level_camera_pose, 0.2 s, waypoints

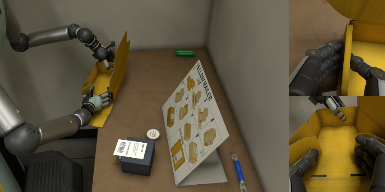R -235 901 1062, 17 23 96, 98 0 -18, 72, tips 0 -46 145, 23 44 147, 0 44 146, -23 44 146. L -170 898 1270, 61 79 -7, -15 3 -99, 3, tips 0 25 143, 23 5 144, 0 4 144, -23 4 143. Base. Camera 942, -1 66 75, 100 2 0
R441725515517523596598500482072t500500500i500500500m500500500r500500500 L457725568561579493485503401003t500500500i500500500m500500500r500500500 B500500500

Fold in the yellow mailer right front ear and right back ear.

R442725520517523596598500482073t500499499i500501500 L457727568560580493485503401000t500472488i500513492m500514492r500512494
